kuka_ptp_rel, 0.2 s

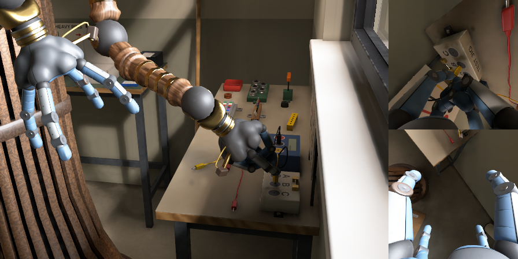R joints -15 -10 21 137 18 -111 65, 479 -227 1179, 27 21 -94, 49 -87 -5, 195, tips 0 -110 179, 109 0 179, 0 109 179, -109 0 179. L joints -45 9 30 74 -47 -61 72, 710 194 939, 53 46 -71, -53 -47 -70, 0, tips 0 -25 139, 10 0 178, 0 23 99, -10 0 178. Torso joints 699. Camera 1108 -756 1507, -52 75 -40, 83 55 -4

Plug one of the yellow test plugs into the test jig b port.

L: SET_index({index_x -3.4, index_y -0.1, index_z -2.9})
L: SET_ring({ring_x 3.8, ring_y -0.4, ring_z -3.6})
